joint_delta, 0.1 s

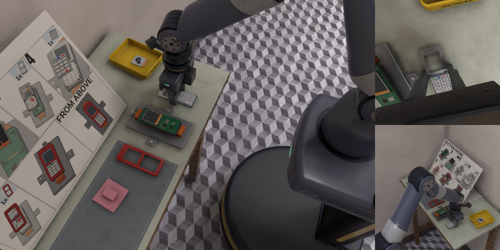R joints -7 43 90 0 47 8, 510 56 13, 0 0 -100, -1 -100 0, 41. Torso joints 467. Base. Camera 305 514 698, 18 -47 -86, -92 -39 3

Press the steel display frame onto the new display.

R496483494499523505489 B500500500
